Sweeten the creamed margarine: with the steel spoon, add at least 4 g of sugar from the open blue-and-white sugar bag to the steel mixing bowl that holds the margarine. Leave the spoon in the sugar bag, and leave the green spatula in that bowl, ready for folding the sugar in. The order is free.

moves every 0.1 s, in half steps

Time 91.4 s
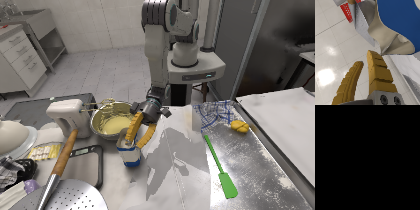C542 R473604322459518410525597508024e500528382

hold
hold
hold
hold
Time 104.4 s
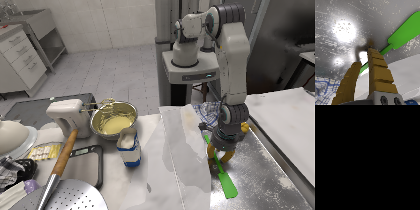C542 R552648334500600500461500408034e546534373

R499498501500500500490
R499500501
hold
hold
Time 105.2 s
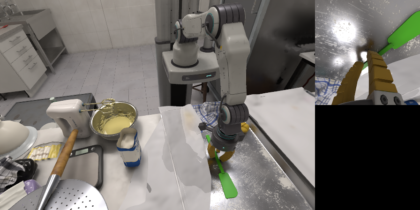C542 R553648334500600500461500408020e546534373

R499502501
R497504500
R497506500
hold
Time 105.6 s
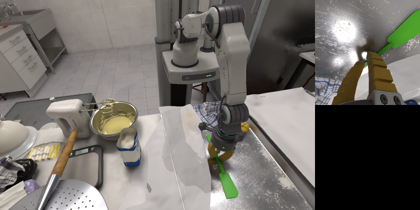C542 R553648334500600500461500408016e546534373

hold
hold
hold
R499498501
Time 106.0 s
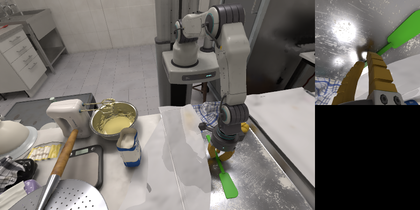C542 R552648334500600500461500408016e546534373

R499490501
R499480501
R499474499
R499476501
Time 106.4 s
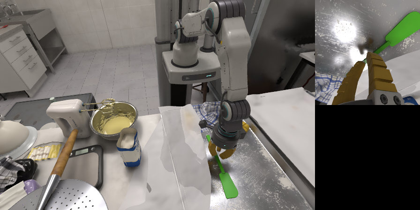C542 R552643334500600500461500408014e545531374

R499486501
hold
hold
hold
hold
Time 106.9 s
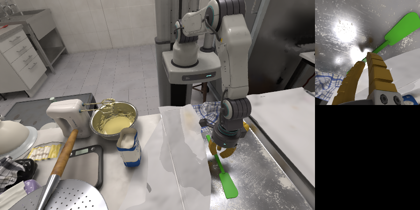C542 R552642334500600500461500408014e545530375

hold
hold
hold
hold
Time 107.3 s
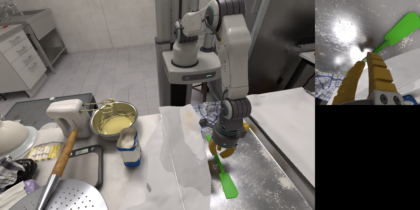C542 R552642334500600500461500408014e545530375

hold
hold
hold
hold
hold
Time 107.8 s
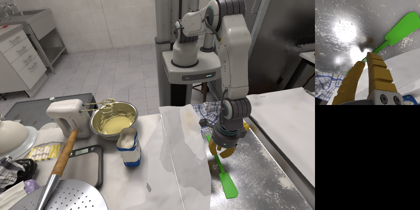C542 R552642334500600500461500408014e545530375

hold
hold
hold
R500502508500502500520
R501506516500504500500
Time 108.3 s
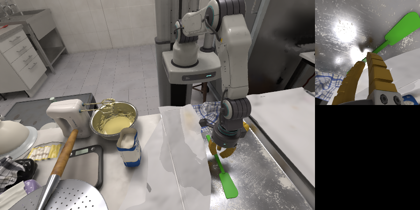C542 R553643335500600500461500408014e545529375

R503510517500506500500
R501514516
R500510508500502500500
hold
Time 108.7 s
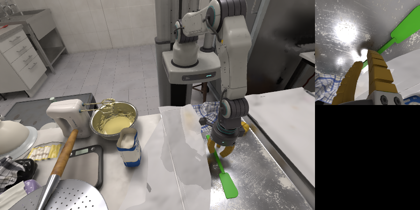C542 R553645337500600500458500409030e546530375

hold
hold
hold
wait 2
R499504501
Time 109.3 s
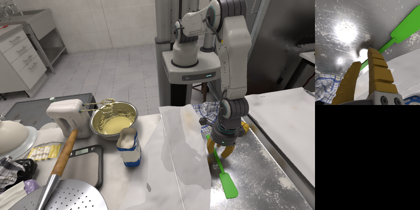C542 R553645337500600500458500409036e546530375

R499508501
R500510500
R500508500
R500506500
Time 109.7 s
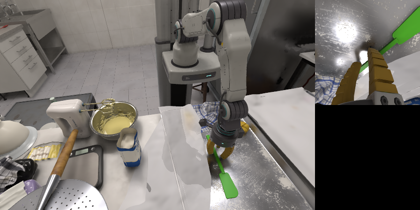C542 R553647338500600501458500409036e546531374

R497506500
R497506500
R499504501
R500504500
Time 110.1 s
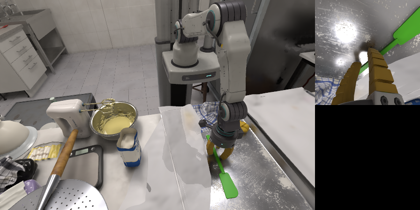C542 R553648338500600500458500409036e546532374

R500506500
R499506501
R499506501
R499508501
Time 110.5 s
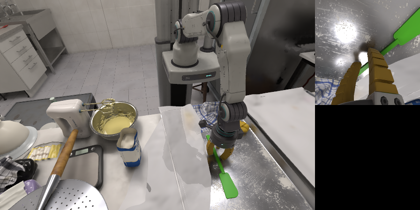C542 R553649337500600500458500409036e546533374

R500500500
R499500501500500500497
hold
hold
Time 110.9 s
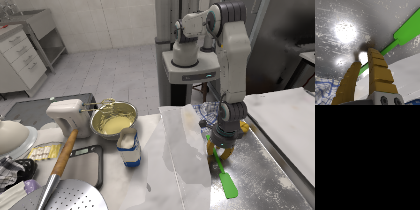C542 R553649337500600500458500409036e546532374

hold
hold
hold
hold
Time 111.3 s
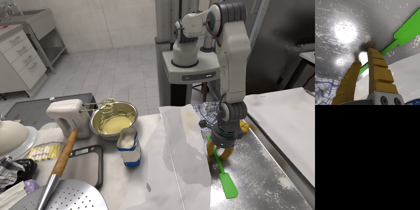C542 R553649337500600500458500409036e546532374

hold
hold
hold
hold
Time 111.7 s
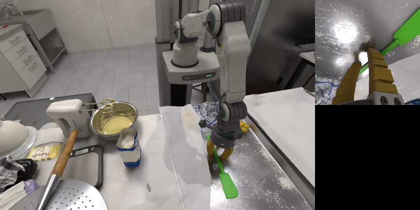C542 R553649338500600500458500409036e546532374

hold
hold
hold
hold
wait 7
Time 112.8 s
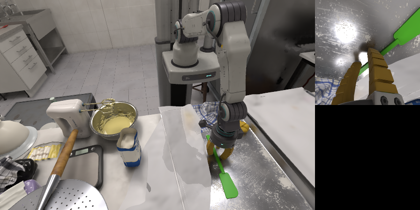C542 R553649338500600500458500409036e546532374

hold
hold
R497502500500500500490
R497502500500500500490
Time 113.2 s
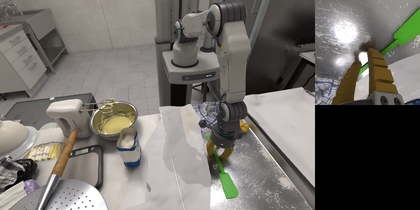C542 R553649338500600500458500409036e546532374

R499504501500500500490
hold
R500504500500500500490
R499504499500500500490
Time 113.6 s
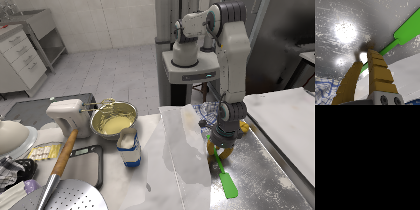C542 R553649338500600500458500409028e546532374

R499504499500500500490
R499504499500500500490
R500502500500500500490
hold
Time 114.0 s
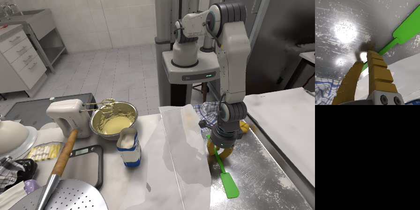C542 R553649338500600500458500409023e546533374

hold
hold
hold
hold
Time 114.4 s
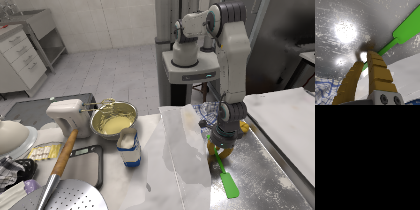C542 R553649338500600500458500409022e546533374

hold
R499496501500500500490
R499488501
R499478499
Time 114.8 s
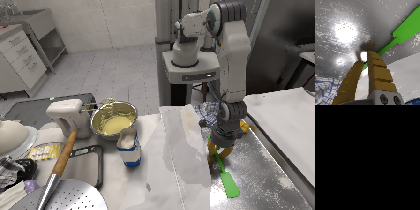C542 R553648338500600500458500409021e546532374

R499472499
R500474500
R499478501
R499484499
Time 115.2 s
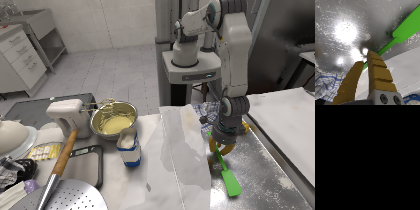C542 R553643338500600500458500409020e546528376

R499488499
R499494501500500500504
R499498501
hold
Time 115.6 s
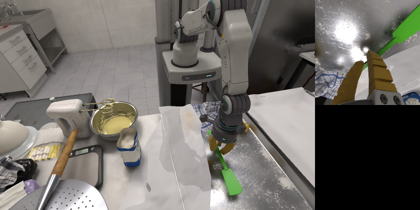C542 R553641338500600500458500409020e546527376

hold
hold
hold
hold
R490484513500504500500
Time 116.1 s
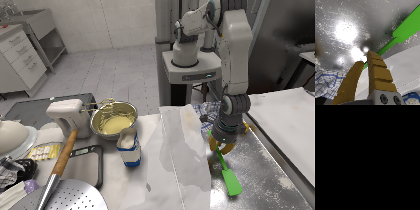C542 R553641338500600500458500409020e546527376

R480466525500508500500
R469448540503512500500
R463440548504514501500
R460436554504516501500
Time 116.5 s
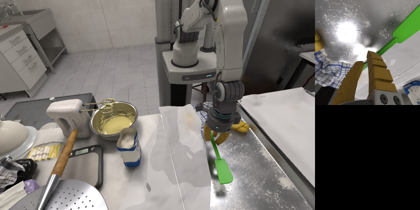C542 R548632345500600501451501413020e542516382

R459436558504518501500
R452442565506524500500
R446448571507530501500
R439458578507538501500
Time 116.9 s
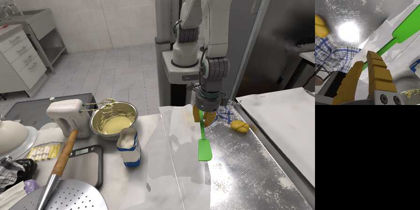C542 R538619359500600504436503423020e536502392

R434468584507546501500
R431474586510550501500
R432476585510552501500
R432478579511554500500
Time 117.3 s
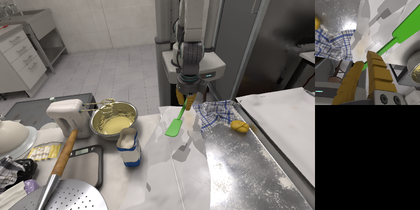C542 R523613377501600509413506451020e526493402

R431482572514554500500
R428486555517548497500
R425490538520540494500
R425496519521530490500
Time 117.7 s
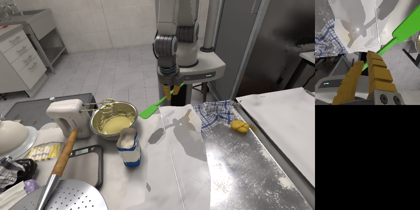C542 R506609390508598519402511485020e514492408

R428500504521522487500
R431502496521516484500
R434506493518512484500
R442514490514510486500
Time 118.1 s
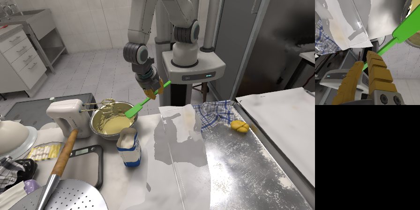C542 R492609391520593531402522499020e499500405

R455522486511506489500
R467528484510502490500
R475530483508500492500
R477530483506500494500
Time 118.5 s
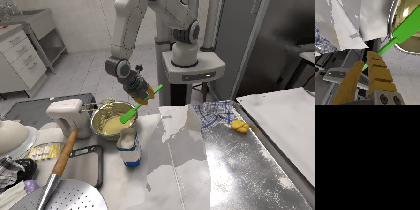C542 R481615389530587538405531505020e490511399

R477528483506500494500
R480524486506500494500
R483520489504500496500
R487514493503500497500
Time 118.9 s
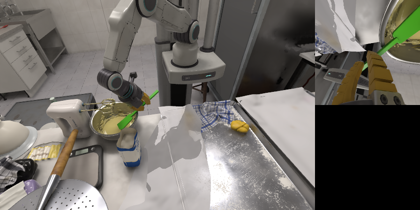C542 R477620386534584541406535507020e485520395

R493510496
R497506497
hold
R500502500
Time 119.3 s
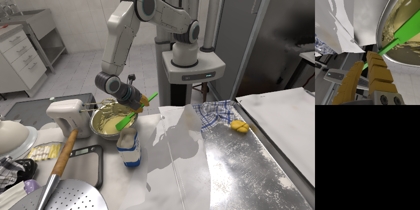C542 R476621385535584542407535507020e484522395

hold
hold
hold
hold
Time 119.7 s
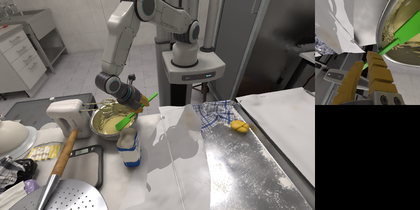C542 R476621385535584542407535507020e484522395

hold
hold
hold
hold
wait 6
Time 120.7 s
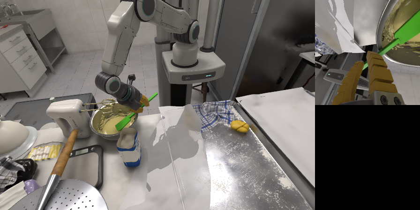C542 R476621385535584542407535507020e484522395

hold
hold
R501500501501500499512
hold
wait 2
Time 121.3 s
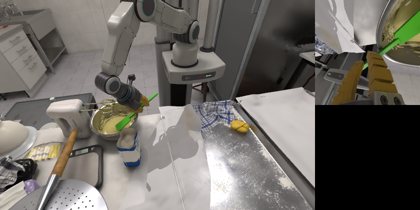C542 R476621385535584542407535507022e484522395

hold
R500500500
hold
hold
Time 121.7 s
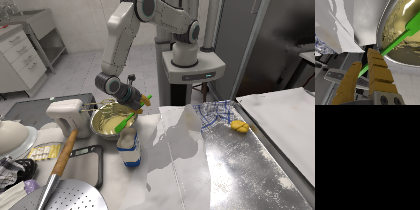C542 R476621385535583542407536507033e484522394

hold
hold
hold
hold
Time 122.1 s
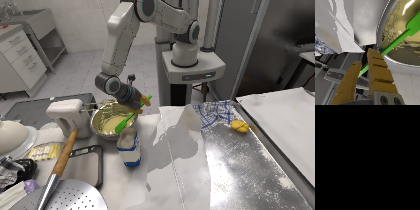C542 R476621385535583542407536507033e484522395

hold
R503502500
hold
R501500499
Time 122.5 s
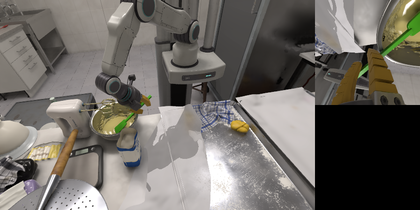C542 R476622385535583542407536507033e484523394

hold
hold
hold
hold
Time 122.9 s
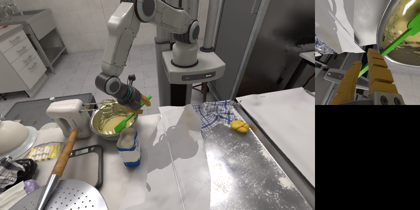C542 R476622385535583542407536507033e484523394

R500490500497500503500
R499478499494500503500
R500464497492498506500
R504452496487498510513
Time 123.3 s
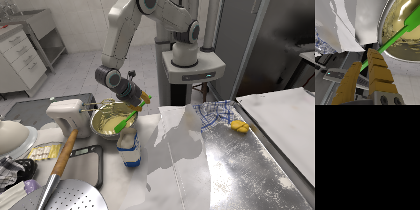C542 R476616385532587538406533505033e486518396

R521440490482494516500
R535432484477488517526
R544428482476484518500
R542428483475484517534
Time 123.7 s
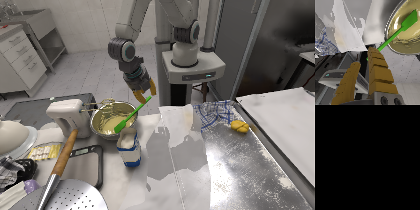C542 R482603382519594527403521494041e498500404

R537438486477488514500
R530450490482490513522
R520464491486492509500
R511476494492494506500
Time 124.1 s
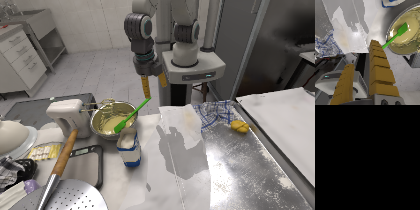C542 R489592379508599514402510483073e510489414

R506488497
hold
R497500500500500500500
hold
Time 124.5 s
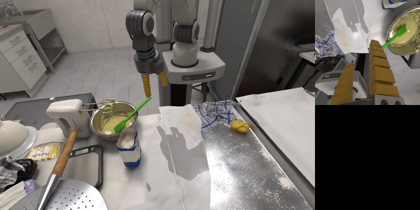C542 R490591379507599512402509482073e511488416

hold
hold
hold
hold
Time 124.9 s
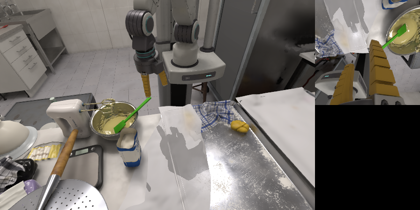C542 R490591379507599512402509482073e511488416

hold
hold
hold
hold
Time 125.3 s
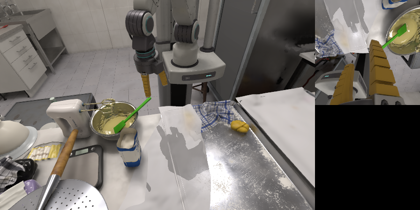C542 R490591379507599512402509482073e511488416

hold
hold
hold
hold
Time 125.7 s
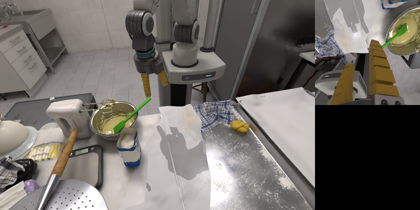C542 R490591379507599512402509482073e511488416

hold
hold
hold
hold
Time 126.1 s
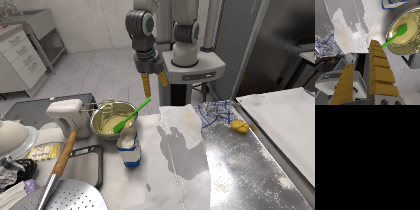C542 R490591379507599512402509482073e511488416

hold
hold
hold
hold
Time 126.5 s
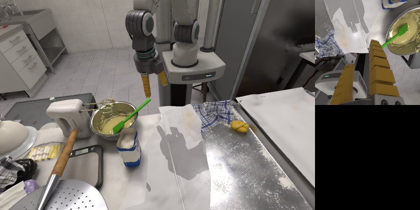C542 R490591379507599512402509482073e511488416

hold
hold
hold
hold
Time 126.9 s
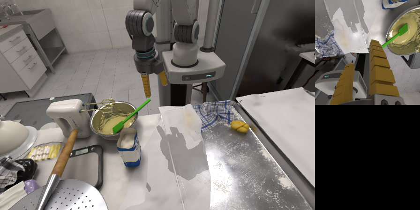C542 R490591379507599512402509482073e511488416

hold
hold
hold
hold
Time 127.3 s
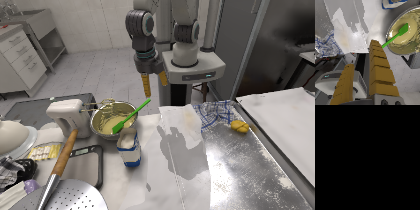C542 R490591379507599512402509482073e511488416

hold
hold
hold
hold
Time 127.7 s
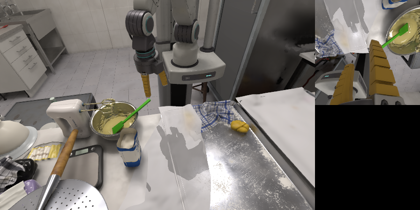C542 R490591379507599512402509482073e511488416

hold
hold
hold
hold
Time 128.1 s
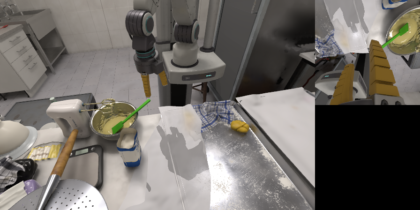C542 R490591379507599512402509482073e511488416

hold
hold
hold
hold
